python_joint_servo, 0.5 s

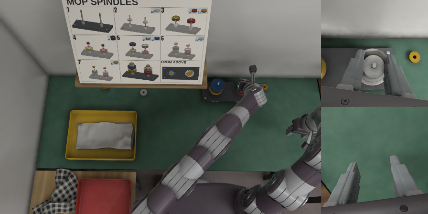R joints 42 19 4 117 0 40 -26, 318 -419 132, -1 0 -100, 26 96 0, 49. L joints -48 62 1 52 -34 37 -124, 563 -264 112, 59 -16 -79, -26 -96 -1, 33. Torso joints 635. Base. Camera 79 144 1287, 32 -2 -95, -8 -100 -1
right.servo_j([0.726, 0.328, 0.075, 2.042, -0.004, 0.702, -0.455])
right.gripper.move(0.049)
left.servo_j([-0.843, 1.083, 0.016, 0.914, -0.597, 0.640, -2.171])
left.gripper.move(0.033)
torso.move(0.635)
base.move(0.000, 0.000, 0.000)

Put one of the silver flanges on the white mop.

right.servo_j([0.726, 0.326, 0.074, 2.043, -0.004, 0.703, -0.455])
left.servo_j([-0.842, 1.084, 0.014, 0.912, -0.591, 0.645, -2.178])
left.gripper.move(0.050)
